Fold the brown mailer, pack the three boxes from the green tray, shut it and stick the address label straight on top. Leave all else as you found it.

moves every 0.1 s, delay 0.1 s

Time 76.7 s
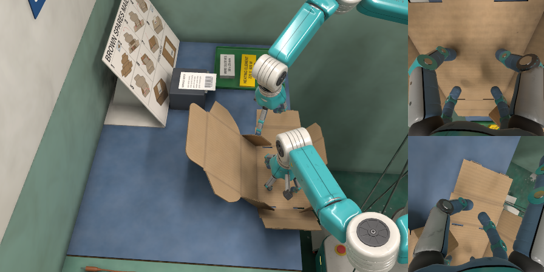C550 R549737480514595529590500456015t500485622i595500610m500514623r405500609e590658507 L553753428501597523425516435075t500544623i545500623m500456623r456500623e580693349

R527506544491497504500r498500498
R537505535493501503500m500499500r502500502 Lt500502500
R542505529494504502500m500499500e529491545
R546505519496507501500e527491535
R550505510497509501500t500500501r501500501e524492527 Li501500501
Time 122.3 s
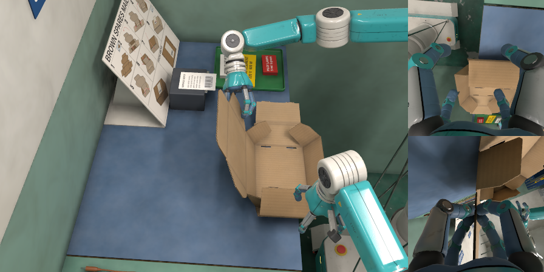C550 R527735467512554417538420453003t500492617i509500617m500508617r491500618e592692516 L565724377501598519430514430093t500553623i553500623m500447623r447500623e599688305

L523539468507496499500e543511463
L517540479506498499500e533510475
L507543497
L500540509501499500500
L498530512
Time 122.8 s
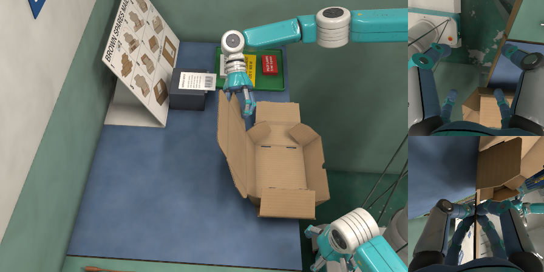C550 R527735467512554417538420453003t500492617i508500617m500508617r491500618e592693516 L572745369502596527433521429093t500553623i553500623m500447623r447500623e612694294

L499517508
L500506504
hold
hold
hold
L504499502500499500500
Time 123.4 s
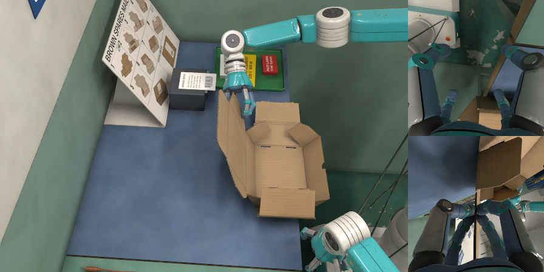C550 R527735467512554417538420453003t500492617i508500617m500508617r491500618e592693516 L571752372501596527434521428093t500553623i553500623m500447623r447500623e611700297

L508498506500497500500t500501500i501500500m500499500r498500500
L509498517500491500500
L509497526501485502500t500504500i504500500m500497500r496500500
R500499500 L509497527505481510500m500497500
R501498500500500501500 L509497524509479519500t500503500i504500500m500497500r497500500
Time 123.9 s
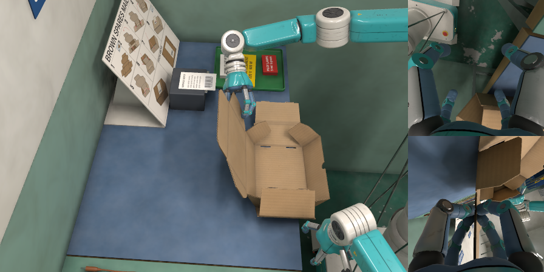C550 R527735467512554417538420453003t500492617i508500617m500508617r491500618e592693516 L575751381494596528446520419097t500555623i555500623m500445623r445500623e610704300

R506496500501500506500 L509497523510481520500t500505500i506500500m500494500r494500500
R510495500501500512500 L507497525509484517500t500499500i500500499m500500501r500500501
R514495500501501515500 L501496526506489516500t500498500i498500500m500501500r501500500
R516494499501501516500 L495496523503494515500t500493500m500505500r504500500
R516495499501500515500e520499533 L489494519498497515500t500489500i490500500m500511500r511500500
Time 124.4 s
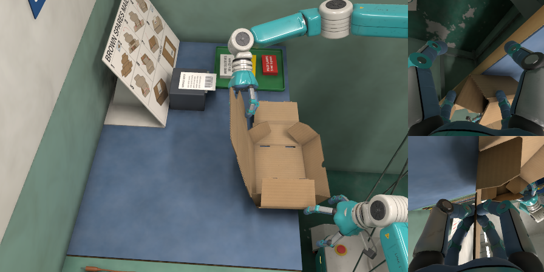C550 R531734467502557418551429452003t500492617i508500617m500508617r491500618e600694534 L576750394455582534464518408100t500557623i557500623m500443623r444500624e612719306

R515496498501499514500e516497525 L486492515494497515500t500496500i493500500m500505500r504500500
R514497498501499514500 L487489509492500517500t500488499i478500499m500519499r518500499
R512498498500500513500 L490488504491504517500t500477496i464500492m500535493r533500492
R509498498500500509500 L490489503493510516500t500468492i457500485m500544486r542500485
R506499499501500505500 L490491505495516512500t500507501i511500501m500491501r488500501
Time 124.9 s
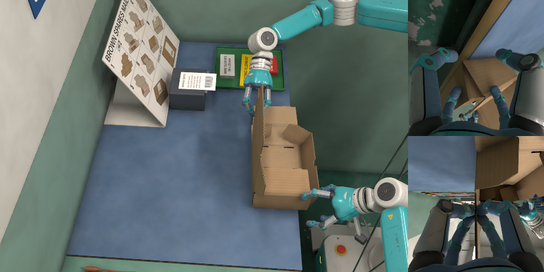C550 R538732467487556418567444451003t500492617i508500617m500508617r491500618e608694545 L569745400432569527460496409051t500534621i528500620m500470621r472500620e607720313

R503498499501500503500 L489494508497522505500m500473504r470500505
L489496512499526498500t500509504i518500507m500474508r473500508
L490498515500525490500t500504500i511500501m500483501r477500501
L491499514500521485500t500501500m500491500r496500500
R500499500 L493499512500517486500t500504499r502500499
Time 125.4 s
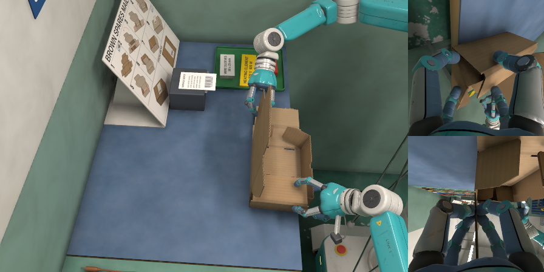C550 R539732467485556419569447451003t500492617i508500617m500508617r491500618e609694546 L564744406450571550426495433075t500541623i540500623m500453624r452500624e601704308

L496499509500514490500t500502500m500498499
L499499506500508494500t500495500i493500500m500505500r504500500
L500498504500503498500t500490500i489500499m500510500r506500500
Li489500499m500510500
Lt500491499
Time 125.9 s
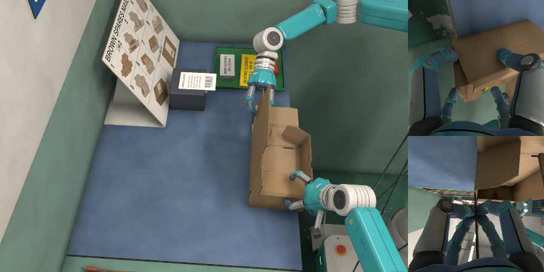C550 R538732467485556419569447450003t500492617i508500617m500508617r491500618e609694546 L562744409468576556417505445079t500545623i541500623m500453623r456500623e598698309

Lm500505500
L499499501499507500500m500503500
L496499499498518501500
L492498499498519501500i493501499m500501500r499500500
L491497502499511501500t500496500i498500500m500499500r497500500
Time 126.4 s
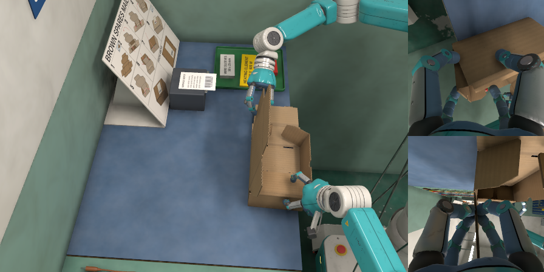C550 R538732468485557419569447450003t500492617i508500617m500508617r491500618e609694546 L561744407476578558410504458071t500541622i535500622m500457624r460500623e597693308

L491497505t500499500i503500500r495500500
Rt500511492 L492497506501501501500t500495500i499500500m500503499r500500499
L493497506t500496500i499500500m500502499r501500500
Li499500500r501500500
Lm500501500r499500500
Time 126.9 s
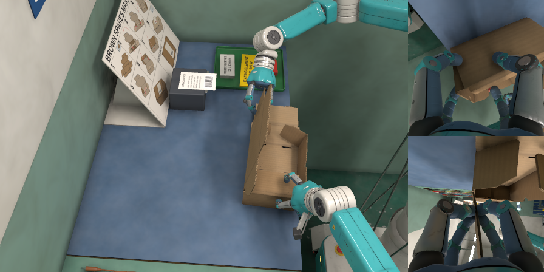C550 R538732468484557419568447450002t500492616i508500617m500508617r491500618e609693547 L556744407478578558408503460069t500539622i534500622m500456623r458500623e596692309

Li501500500
Lm500500501
R503500493499498499500 Lt500498500r499500500
R500500495499498495500 L501497505t500498501
R497499499498498491500 L501499502i501500501m500501500
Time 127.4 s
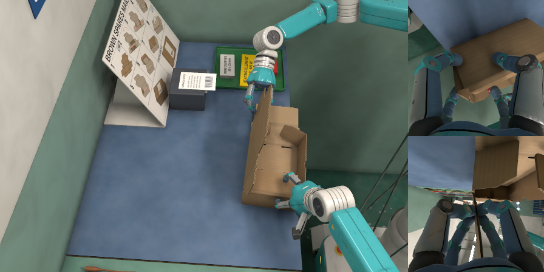C550 R538732468485556419568446450002t500492616i508500617m500508617r491500618e608694546 L556744407478578558408503461070t500539622i535500622m500455624r457500623e595692310

R496498500498499490500 L501500500
R496497501499499492500 L501500499501501500500
R498498501499499495500
R500498501500500498500
hold
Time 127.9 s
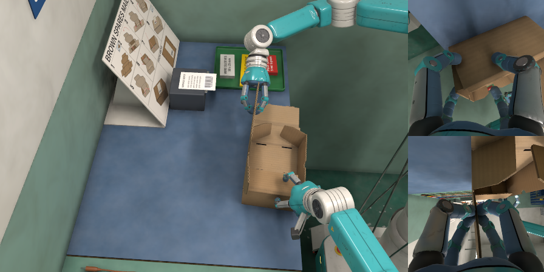C550 R536732469494555417561436453002t500492616i508500617m500508617r491500618e605694542 L556744407478577560408503462069t500538623i536500623m500455624r457500623e596692309

hold
L499499500500504499500
L497498499499506499500i499500500m500504500r504500501
R500499499 L496496498497505501500m500500499r505500501
L497495498495503503500r505500500
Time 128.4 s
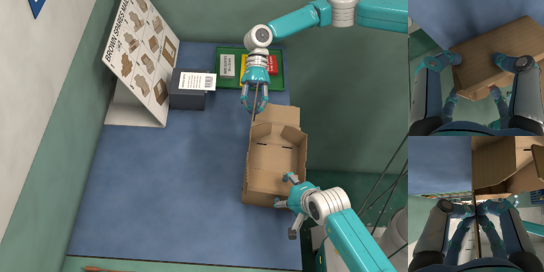C550 R536732469494556417560436452002t500492616i508500617m500508617r491500618e605694542 L555744407482578560406504466069t500537623i536500623m500455624r457500623e595692310

L499495499m500499500r505500500
Lt500495499i494500499m500507500r505500499
Lt500489498i484500496m500517498r514500497
Lt500483495i477500492m500526494r521500493
Lm500523494
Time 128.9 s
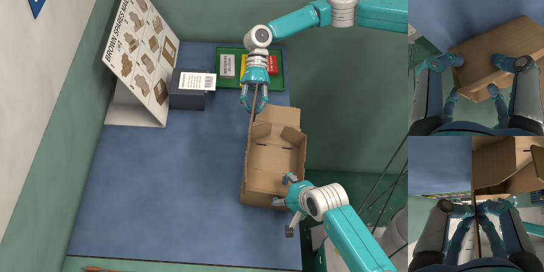C550 R536732469494556417560436452002t500492616i508500617m500508617r491500618e605694542 L554743406481580557405500468063t500535623i530500622m500459623r467500622e594690310

Lt500488497i490500497m500515496r510500497
Lt500496500i498500501m500506499r501500501
Lt500500501i503500503m500501501r496500503
L500499502500501500500i504500502m500500501r495500502
R501499499499500499500 L498500502494504496500t500502501i506500502m500500501r494500502
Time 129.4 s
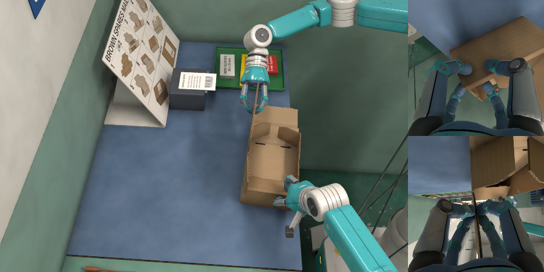C550 R536732469493556417560436452003t500492616i508500617m500508617r491500618e605694542 L554743406481580557405500468042t500525621i518500620m500470622r478500620e594690310

R499499499499500497500 L494502503485507490500t500507502i510500502m500498501r492500502
L494503503481508490500t500510502i515500502m500495501r489500502
L497504502480508495500t500510501i514500501r490500501
L499505500480507499500t500508501i510500501m500497500r492500501
R501498499 L499505500481506499500t500505500r495500501
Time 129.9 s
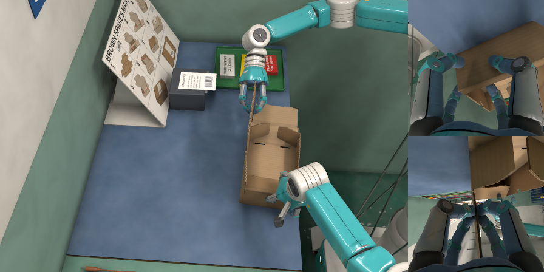C550 R535732469495555417559434453003t500492616i508500617m500508617r491500618e605694541 L552744406496593536403504478057t500534623i532500623m500463623r466500623e586685322

L499506501482504499500t500503500r497500500
L500507501483502499500
L500507501486501499500t500498500i497500500m500503500r503500500
L500508501490501499500t500492499i489500498m500511498r512500498
L501509500494500500500t500485497i481500495m500520495r521500495
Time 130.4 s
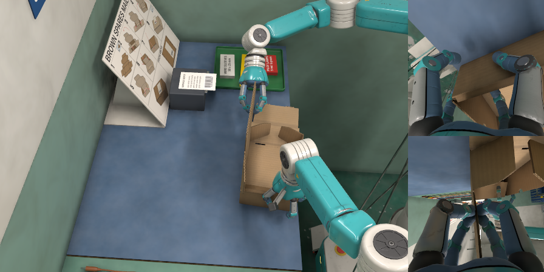C550 R535732469495555417559434453003t500492616i508500617m500508617r491500618e605694541 L552749406500600503401500484064t500538623i536500623m500461623r462500623e580682339

L501510499t500485495i480500493m500523493r521500493
L501509500500500500500t500493498i493500498m500513497r509500498
L500507500t500495499i498500500m500510498r503500500
L501505501t500498501i504500503m500506500r499500502
L502502501t500501501i507500503m500502501r496500502
